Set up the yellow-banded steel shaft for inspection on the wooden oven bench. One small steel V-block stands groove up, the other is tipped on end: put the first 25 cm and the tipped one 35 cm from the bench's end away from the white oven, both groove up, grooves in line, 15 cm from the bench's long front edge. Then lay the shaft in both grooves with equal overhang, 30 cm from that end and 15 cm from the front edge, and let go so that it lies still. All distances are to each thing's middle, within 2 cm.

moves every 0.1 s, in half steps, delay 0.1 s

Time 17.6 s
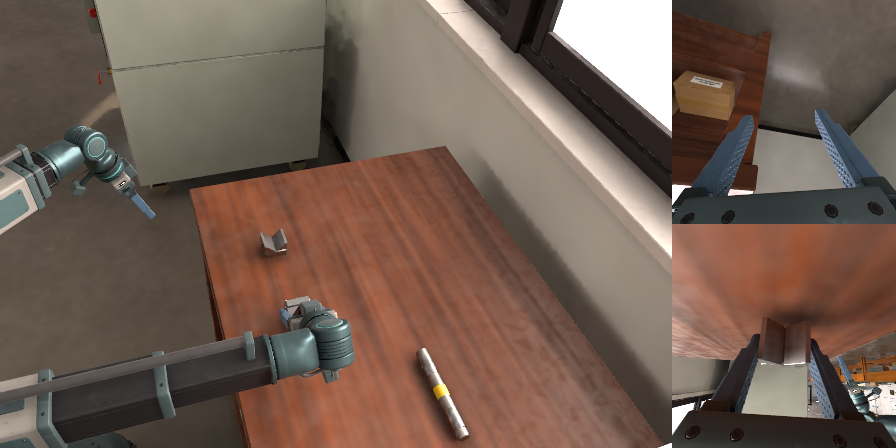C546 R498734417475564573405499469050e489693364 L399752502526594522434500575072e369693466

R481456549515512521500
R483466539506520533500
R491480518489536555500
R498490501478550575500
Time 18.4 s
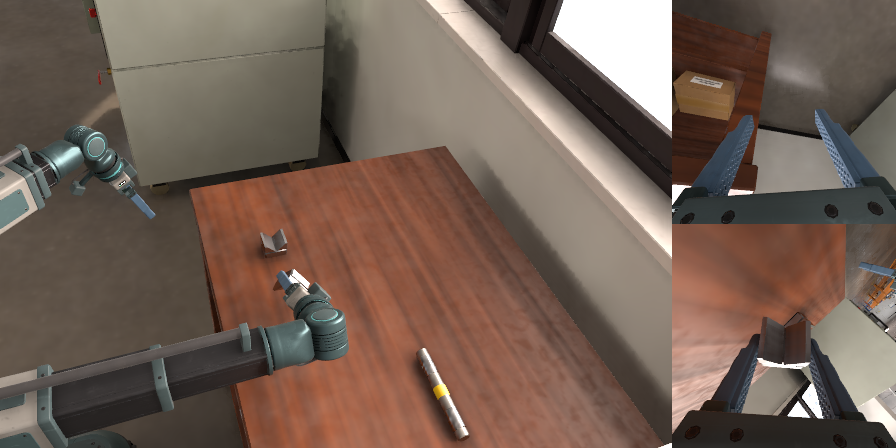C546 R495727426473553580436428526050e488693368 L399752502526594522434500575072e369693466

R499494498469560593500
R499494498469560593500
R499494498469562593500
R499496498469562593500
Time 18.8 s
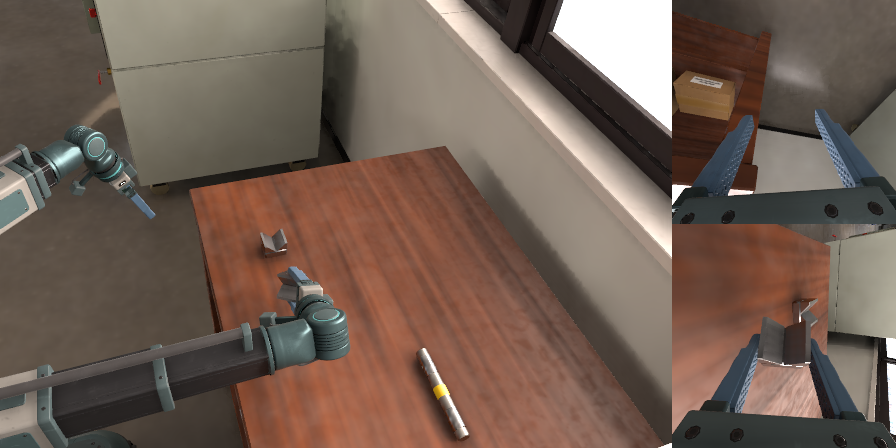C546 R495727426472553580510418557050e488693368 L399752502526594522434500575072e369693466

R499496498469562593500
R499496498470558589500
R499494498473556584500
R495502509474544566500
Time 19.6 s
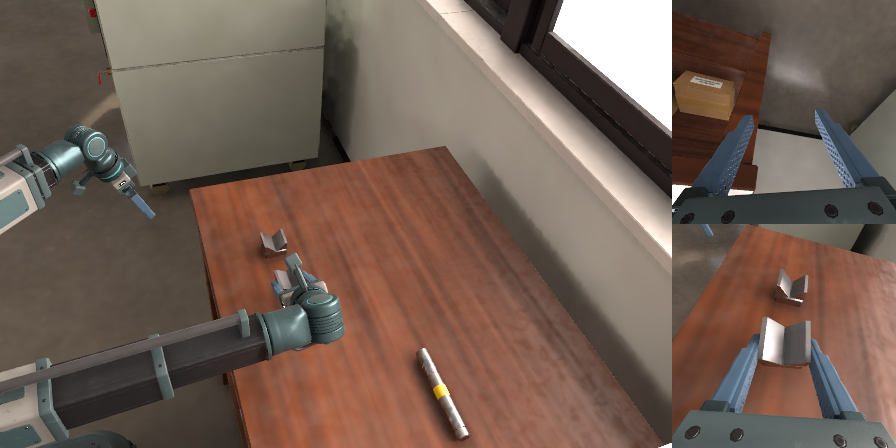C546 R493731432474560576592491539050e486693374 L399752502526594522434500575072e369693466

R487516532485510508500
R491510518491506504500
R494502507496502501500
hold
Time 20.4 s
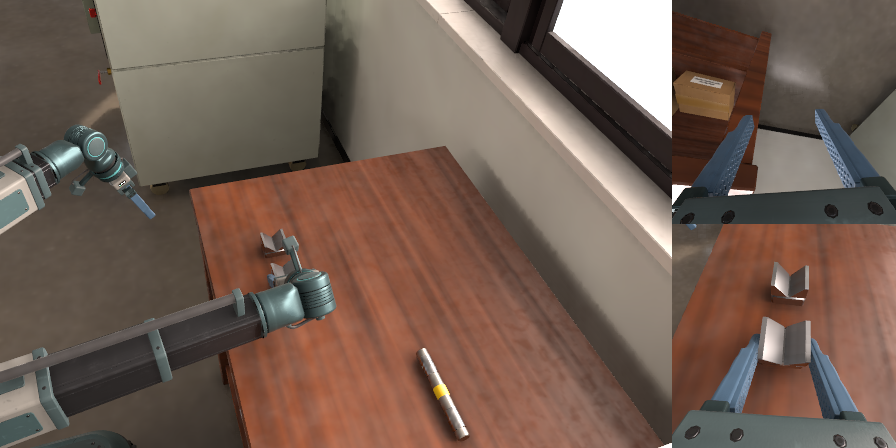C546 R490736438476568569594500533050e483693384 L399752502526594522434500575072e369693466

R503510497493500496500
R501502498497500497500
R499498498
hold
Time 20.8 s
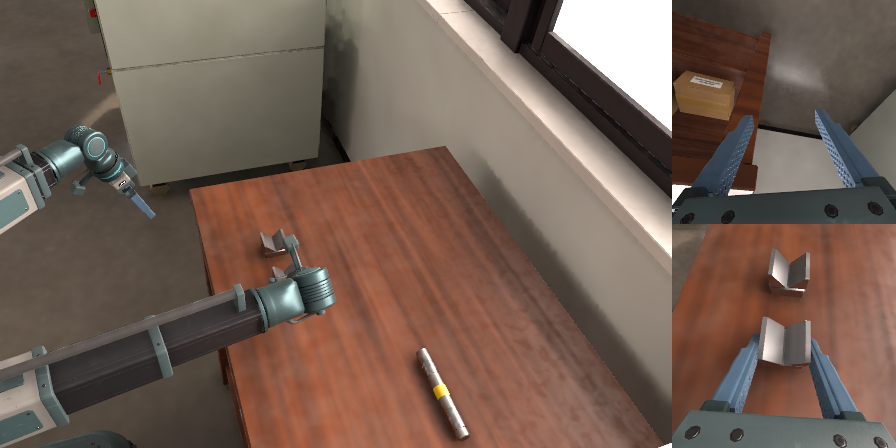C546 R491738438477572566594500533050e483693386 L399752502526594522434500575072e369693466

hold
R498498499500500500522
hold
hold
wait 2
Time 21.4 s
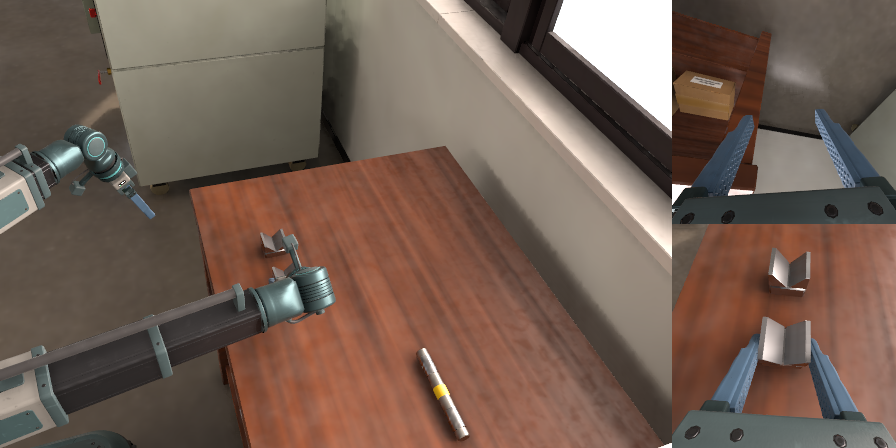C546 R491739438477572566594500533050e483693387 L399752502526594522434500575072e369693466

hold
hold
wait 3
R499494498 L501494498
R499482498e500486500 L501482498e500486500
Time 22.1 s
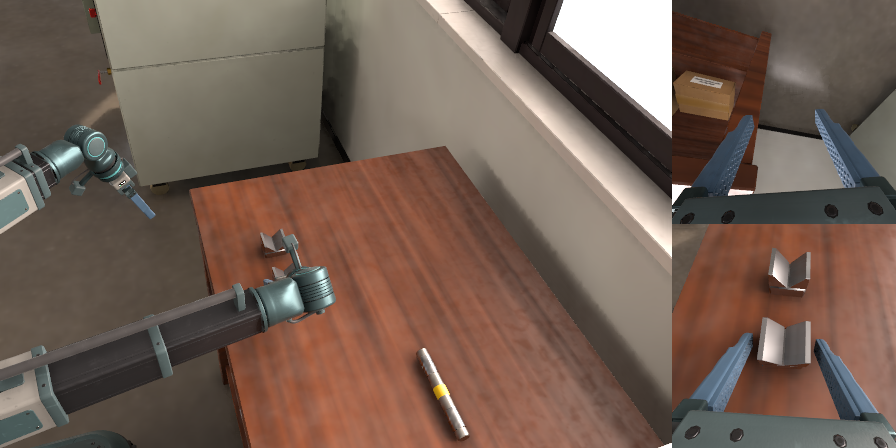C546 R491738438477572565594500533072e483693387 L399752502526594522434500575072e369693466

R499466498e500470500 L498466499e500470500
R499450498e501458498 L498450499e497458497
R499440498e502454494 L499440498e495454495
R498438499e502454494 L499438498e495454495
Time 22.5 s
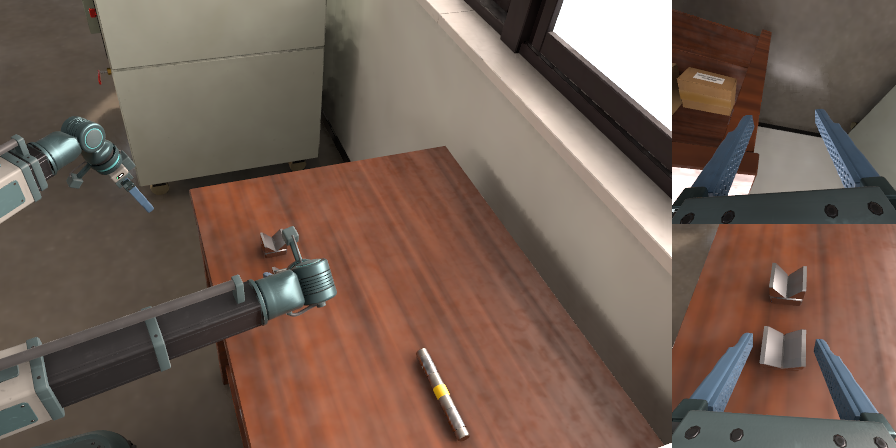C546 R491731438477571566594500533072e483688386 L399745502526594523434500575072e369688466

R498442499e501454498 L498440499e497454497
R498444499e500454500 L498442499e498454499
R499446498e500454500 L499442498e501454498
R499448498e500454500 L499446498e502454501
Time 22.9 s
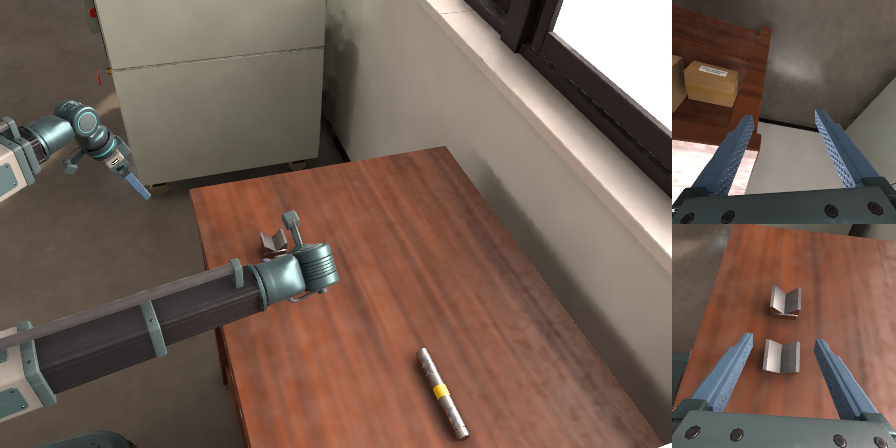C546 R491721438477571567594500533072e483678386 L399735502527593523434500575072e369678465

R499458498e498456506 L498456499e505456505
R498476499e498474506 L498472499e505474503
hold
hold
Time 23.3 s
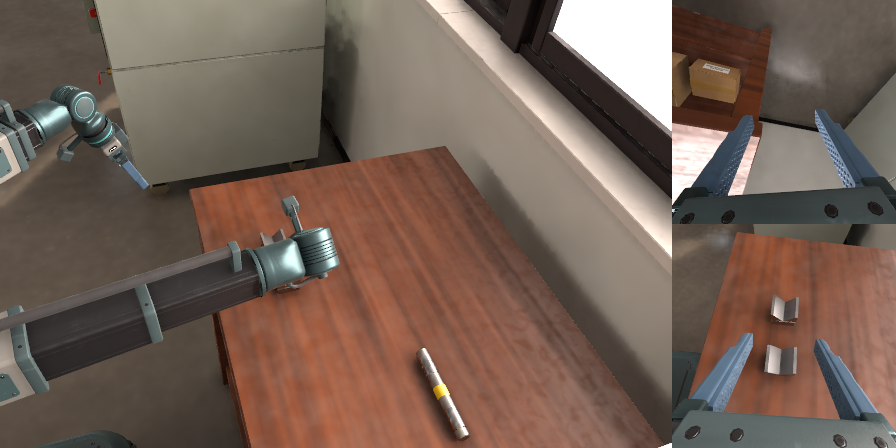C546 R491714438477572566594500533072e483669386 L399728502526594522434500575072e369669466

hold
hold
R520500480498502499500
R543506462494502498500
R566510445490504497500
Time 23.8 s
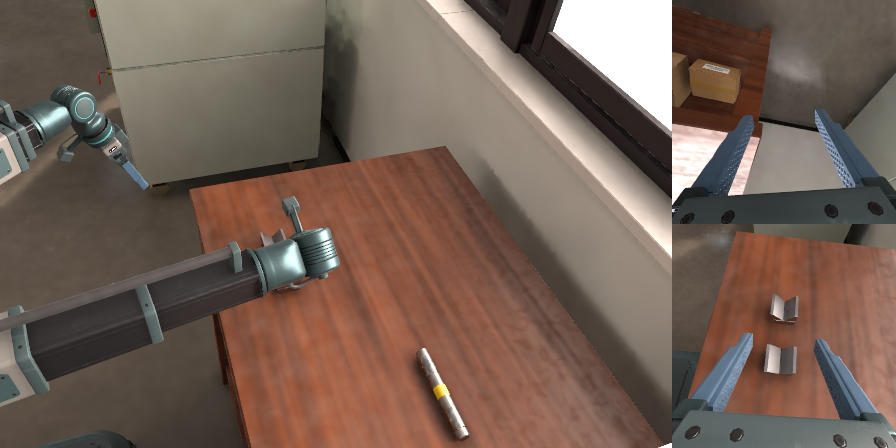C546 R492715437478572565594500533072e484669386 L399728502526594522434500575072e369669466

R579514436488504497500
R585514430488506499500
R587514430488506497500
R585514430486506496500
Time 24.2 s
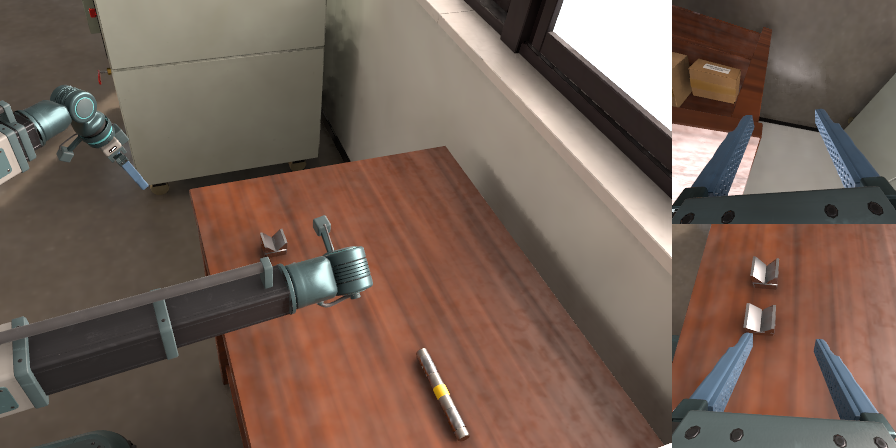C546 R508718425480577560595501530072e497669378 L399728502526594522434500575072e369669466

R585514430486504496488
R585514430486506496500
R586512428488506497500
R586512428488506497500
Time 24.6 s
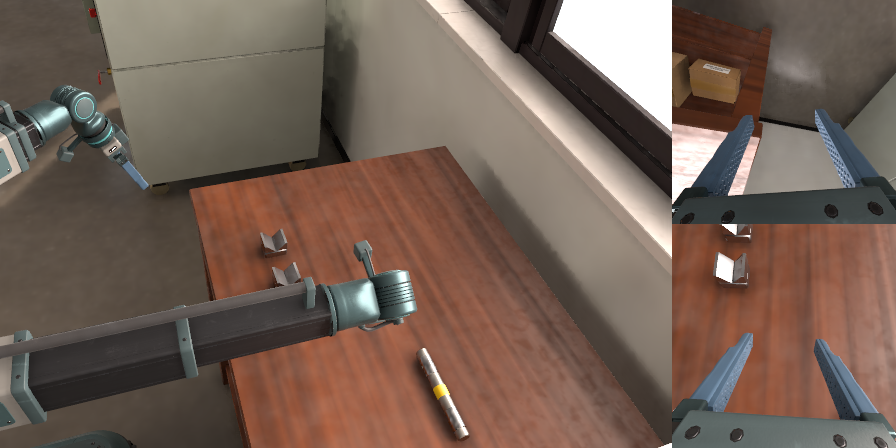C546 R526721410484583554597501526072e512669370 L399728502526594522434500575072e369669466

R585512430489506495500
R585510430487506494500
R585510430488506497500
R587510430488506497500
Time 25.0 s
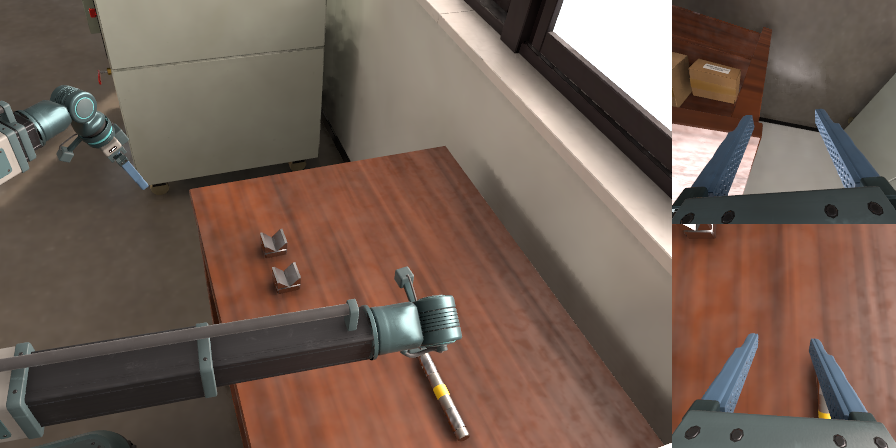C546 R544724395489587547598501522060e527669361 L399728502526594522434500575072e369669466

R585508432489506495500
R569506442491504495500
R551504456493504496500
R527500476494502498500
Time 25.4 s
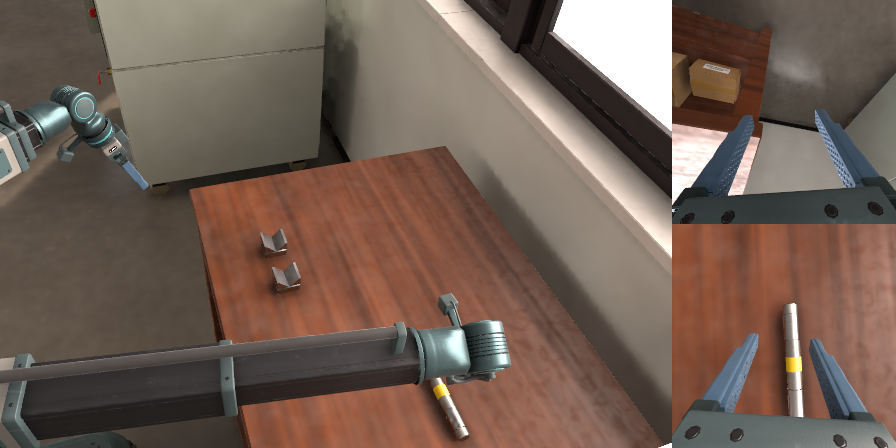C546 R562727382492591541598500518060e541669353 L399728502526594522434500575072e369669466

R508498492
hold
hold
hold
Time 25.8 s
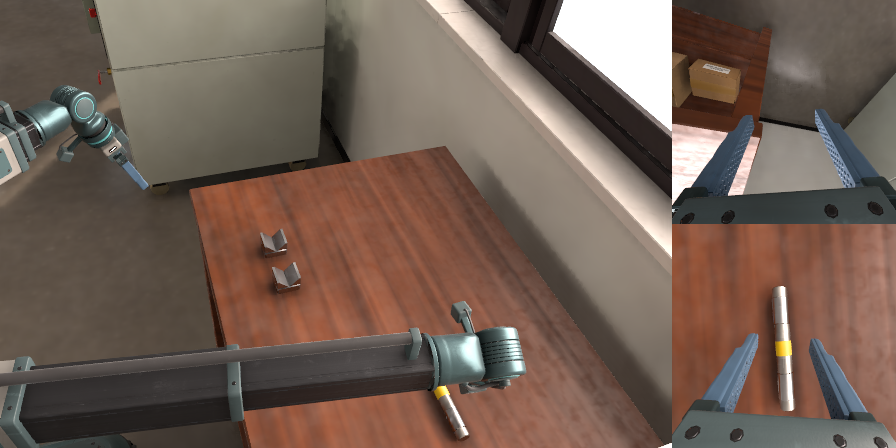C546 R565727379493592539599500517060e545669352 L399728502526594522434500575072e369669466

hold
R498496501
hold
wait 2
R498500499 L500502500
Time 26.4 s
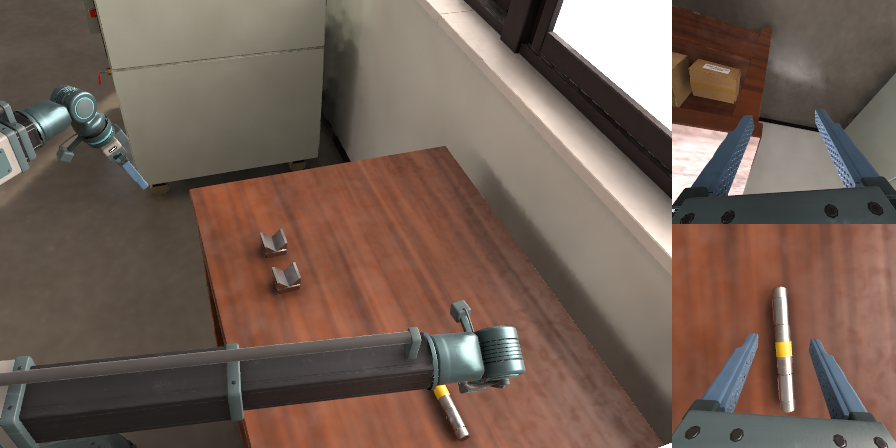C546 R565727379493592539599500517060e544669352 L399728502526594522434500575072e369669466

R498514499e500518500 L500514500e502518501
R498532499e500534500 L498532499e502534501
R500544500e499544502 L499546498e502544501
R500546500e499548502 L499548498e502548501
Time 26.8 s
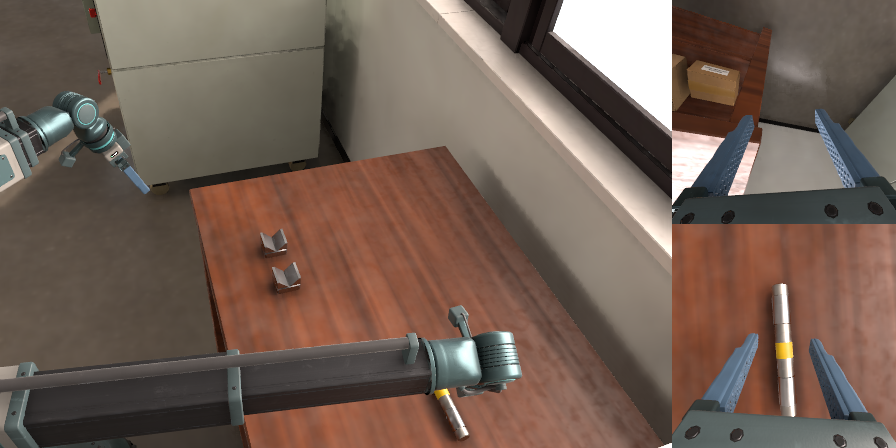C546 R565732379493592539599500517060e544673352 L399733502526594522434500575072e370673466

R498540499e501544498 L498542499e500544500
R498526499e499530498 L498528499e500530500
R499508498
hold
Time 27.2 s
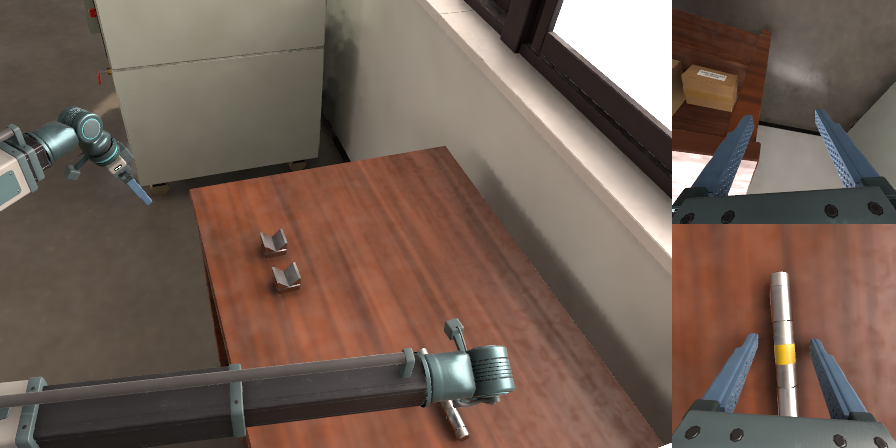C546 R565740379493592539599500517060e544682352 L399741502526594522434500575072e369682466

hold
hold
R500496494
R501496488500500500460
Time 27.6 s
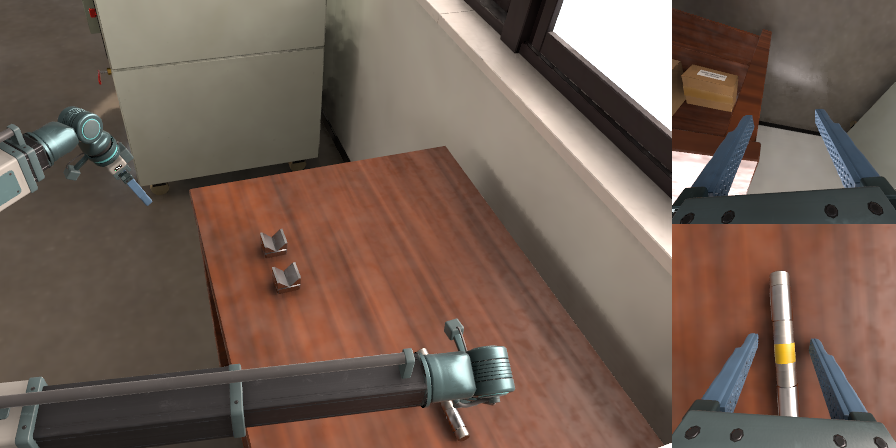C546 R565740379493592539599500517060e544682352 L399741502526594522434500575072e370682466

R501496488500500500460
R500496494500500500460
hold
hold
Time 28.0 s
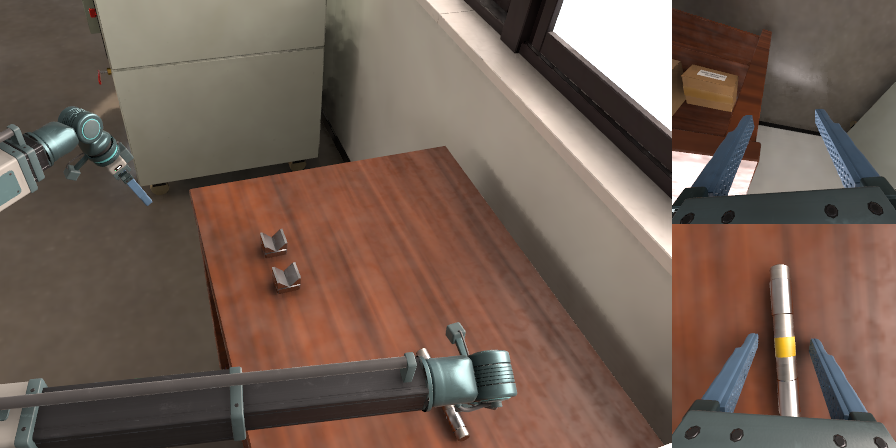C546 R566740377493592539599500517055e545682350 L399741502526594522434500575072e370682466

R498496499501500498460
R498496499501500498467
hold
hold
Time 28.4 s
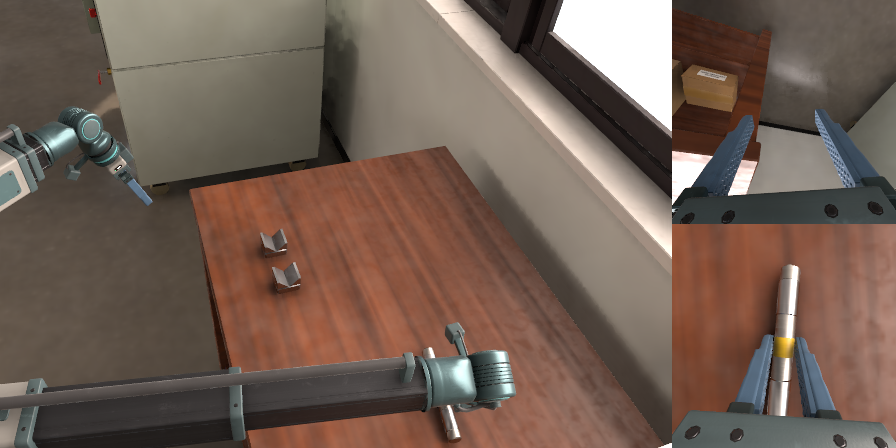C546 R565740377494592539598500517025e544682350 L399741502526594522434500575072e370682466

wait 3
R498492499 L498492499
R498478499e502482501 L498480499e500482500
R498460499e502466499 L498462499e500466500
R499444498e503456497 L496448499e499456498
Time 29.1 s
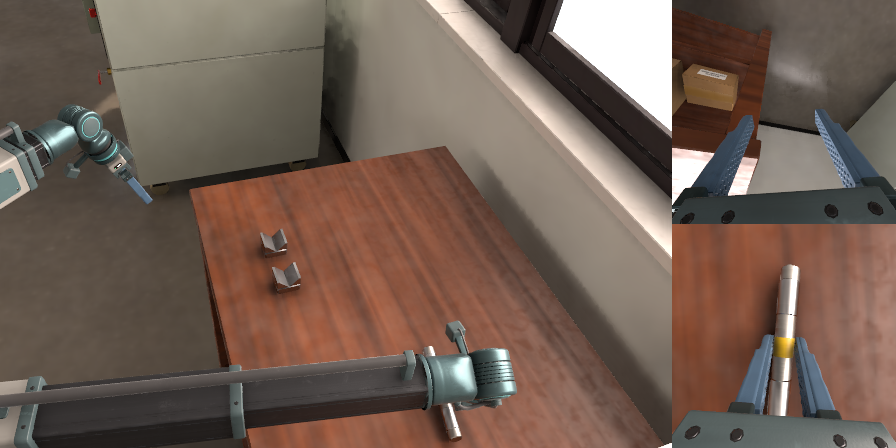C546 R566738377494592539599500517025e544680350 L399739502526594522434500575072e369680466

R499436498e504452493 L498442499e499452498
R499440498e503454495 L498446499e501454498
R498452499e502458501 L498456499e504458501
R498470499 L498474499
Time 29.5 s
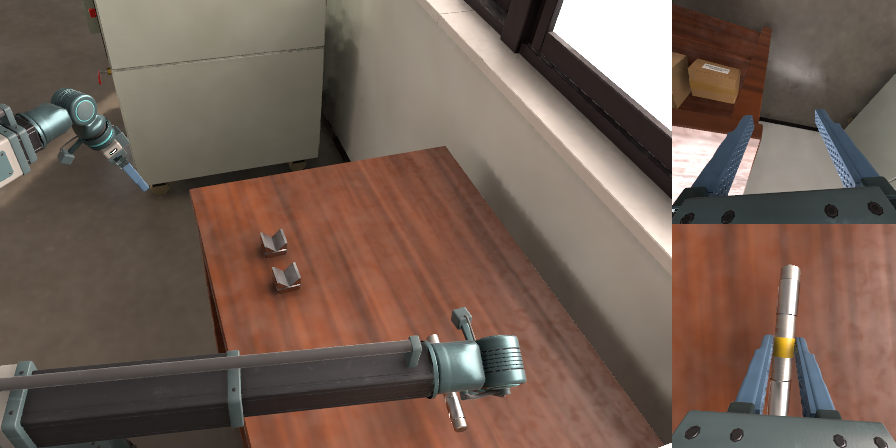C546 R566727377494592540599500517025e544671350 L399728502526594523434500575072e369671466

R498488499 L498492499
hold
hold
hold
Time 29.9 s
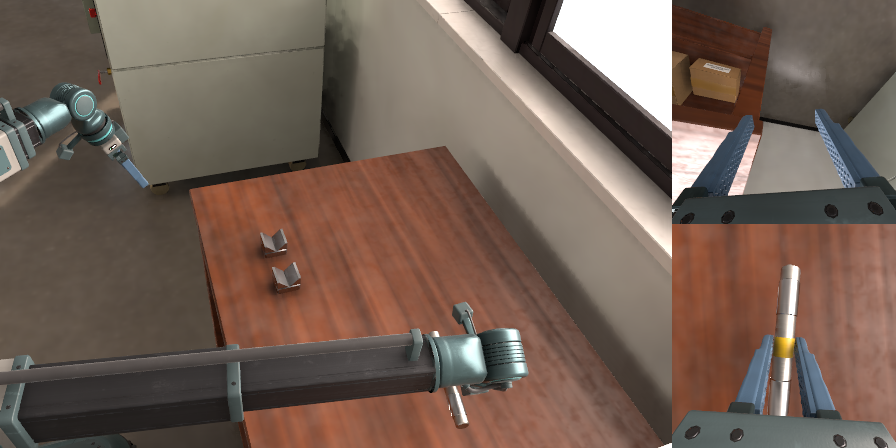C546 R566726377494592539599500517025e544668350 L399727502526594522434500575072e369668466

R477492517
R455492536500498500500
R433492559500496500500
R422492568500494500500
R416492575500494500500
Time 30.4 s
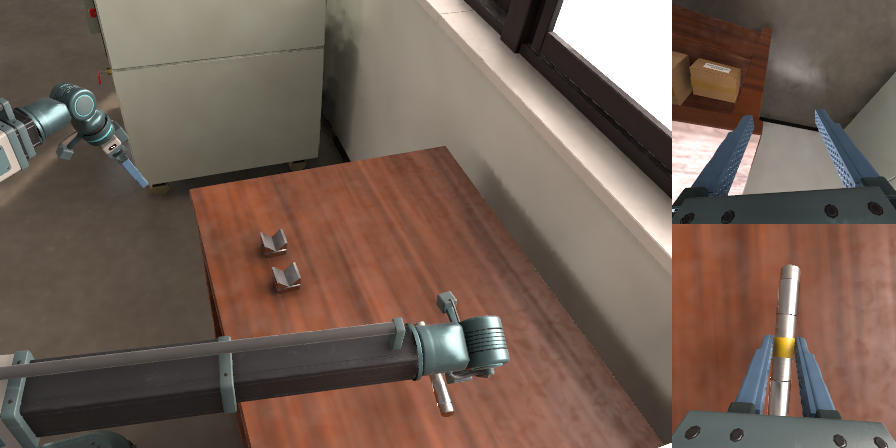C546 R558726384493592539598500518025e537668356 L399727502526594522434500575072e369668466

R414492574500494500500
R414494574498494499500
R416494573498494499500
R416492575500496500500
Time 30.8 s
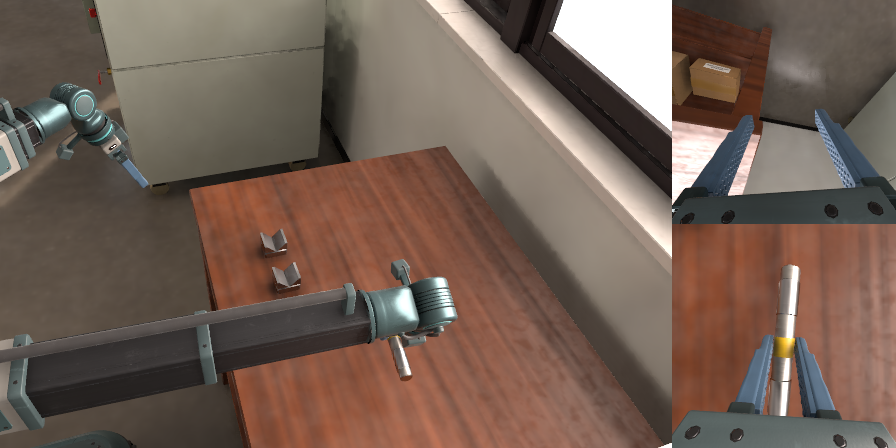C546 R541726400491592539597500523025e521668370 L399727502526594522434500575072e369668466

R416492573500496500500
R416492573500494500500
R416492573500494500500
R416492575500494500500
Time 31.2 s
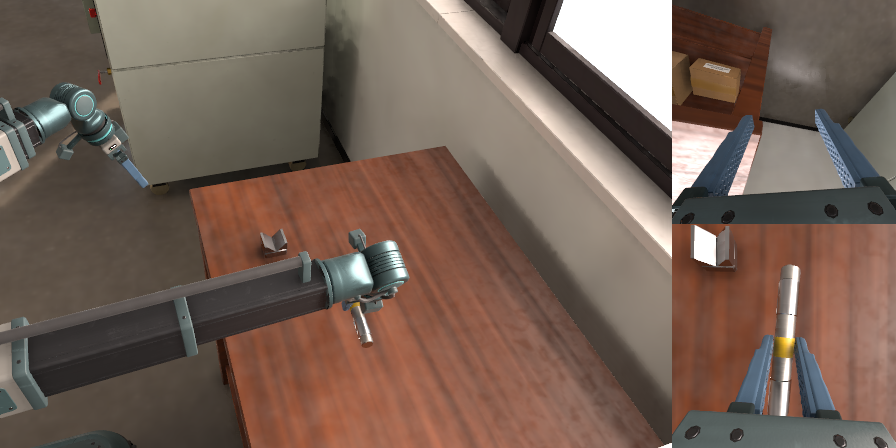C546 R523726416490592538597500526025e506668383 L399727502526594522434500575072e369668466

R416494575500494500500
R416494573
R416494573500496500500
R416492573500494500500
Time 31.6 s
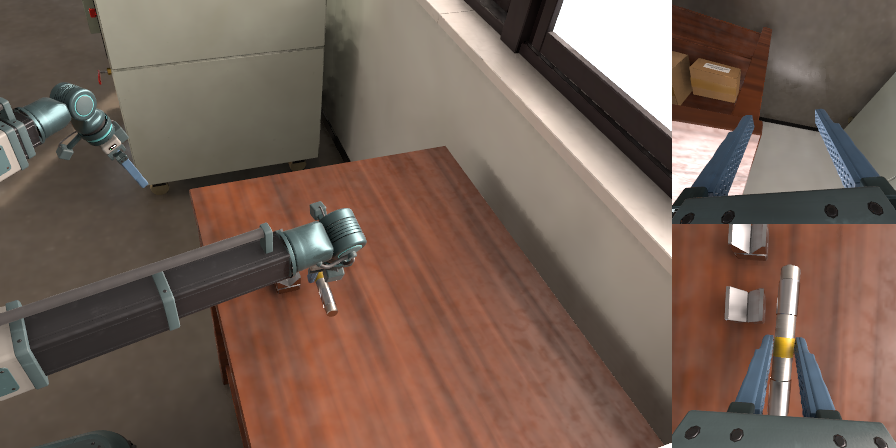C546 R506726432489592538596500530025e491668397 L399727502526594522434500575072e369668466

R419494571500494500500
R431494558500496500500
R447494542500496500500
R471494521
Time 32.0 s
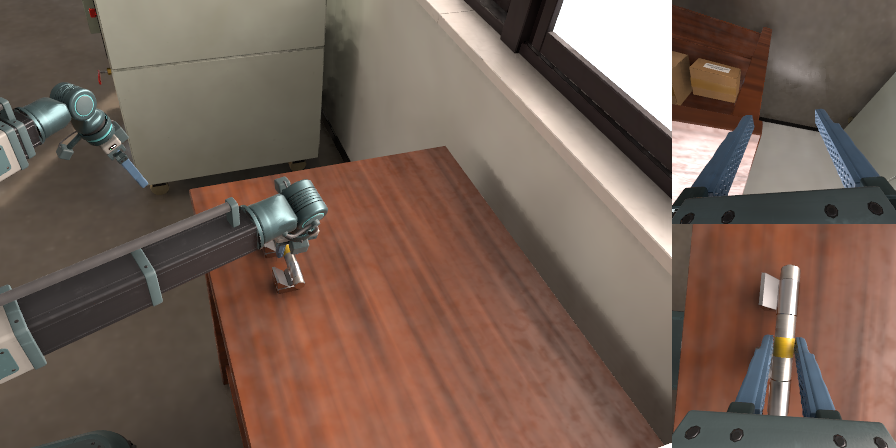C546 R490726447487592537594500533025e477668409 L399727502526594522434500575072e369668466

hold
hold
hold
R499498498 L499502498
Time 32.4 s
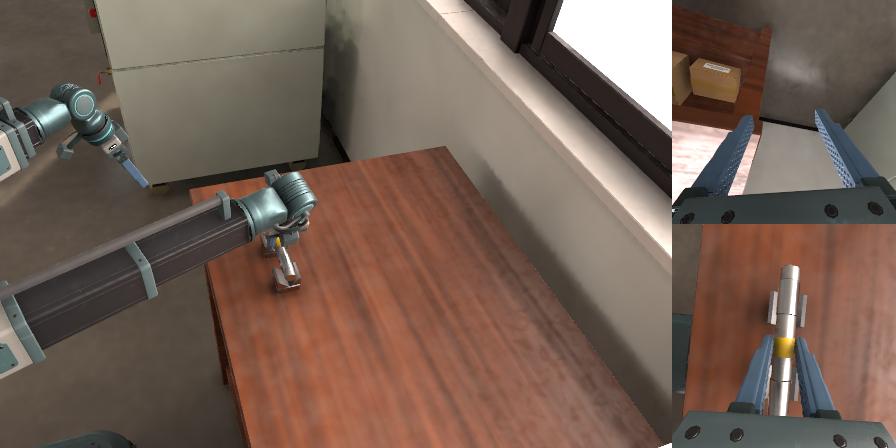C546 R487726450487592537594500534025e474668412 L399727502526594522434500575072e369668466

R499510498e500518500 L499514498e500518500
R499526498e500532500 L499528498e500532500
R501534498e501540498 L499536498e501540498
R499528498e501534498 L499532498e500534500
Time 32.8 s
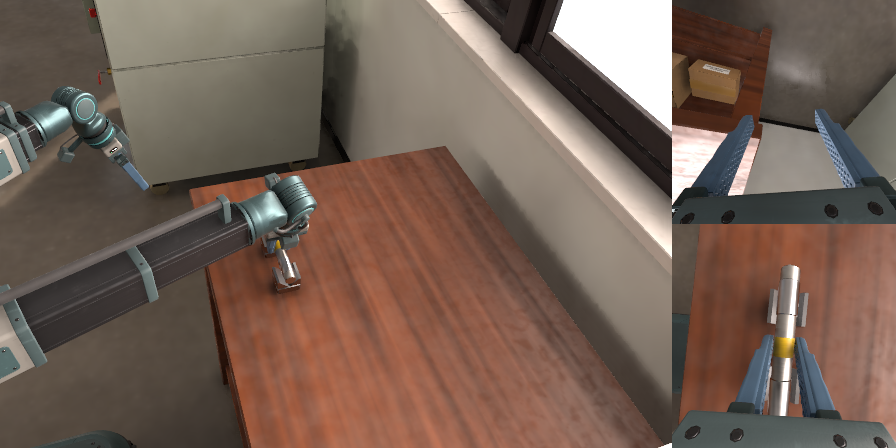C546 R487729450487592537594500534025e474671412 L399730502526594522434500575072e370671466

R499512498e500520500 L499516498e500520500
Re500506500 Le500506500
R499494496
hold
